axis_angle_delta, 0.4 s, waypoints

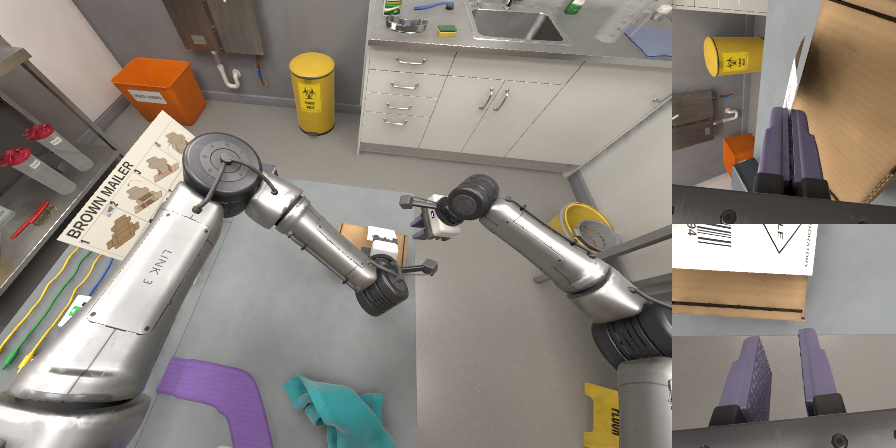R 550 -143 150, 1 30 -95, 97 23 8, 24. L 485 -47 161, 82 0 -57, -57 0 -82, 0. Base. Camera 225 14 693, 48 10 -87, 21 -98 0

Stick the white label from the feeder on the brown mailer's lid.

right position: -1.7 2.4 -1.5; rotation: -0.77 0.13 -0.62 9.1
left position: -2.1 0.0 -2.7; gripper: 0.0
base: 0.0 0.0 0.0
